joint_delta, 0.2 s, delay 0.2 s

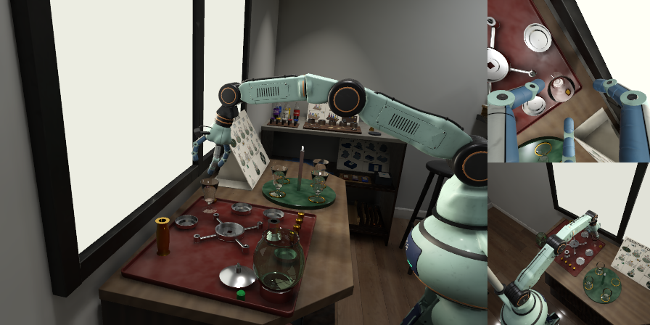R joints 2 58 37 0 63 59, 761 -27 182, 30 -1 -95, 45 -88 15, 84, tips 0 -50 147, 43 25 147, -43 25 146. Torso joints 315. Base. Camera 352 1048 562, 25 -92 -31, -96 -27 4

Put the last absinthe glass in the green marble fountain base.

R502505514501481498497t500500500i499499500m502499500 B500500500
